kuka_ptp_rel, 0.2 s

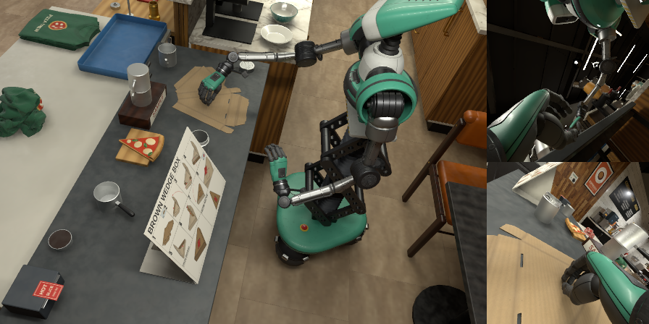R joints 54 8 -30 44 69 -53 -56, 660 -52 897, 15 22 -96, 55 79 26, 1, tips 14 41 122, 21 57 126, 4 57 125, -12 58 122, -28 60 110. L joints -7 13 12 75 133 -94 -125, 357 182 888, 50 -85 -16, 9 24 -97, 31, tips 15 -24 124, 21 -70 125, 4 -70 125, -12 -70 122, -27 -72 109. Torso joints 330. Base. Camera 481 1262 2096, -1 -64 -77, -99 -11 10

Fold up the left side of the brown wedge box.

R: PTP_REL {A1 -6.19, A2 3.44, A3 -1.22, A4 12.39, A5 -3.30, A6 0.03, A7 7.80}
R: GRIP(9.5)
R: SET_thumb({thumb_x 0.1, thumb_y -2.8, thumb_z 1.2})
L: PTP_REL {A1 -0.27, A2 -0.03, A3 0.06, A4 0.38, A5 0.03, A6 0.03, A7 0.01}
L: GRIP(31.1)
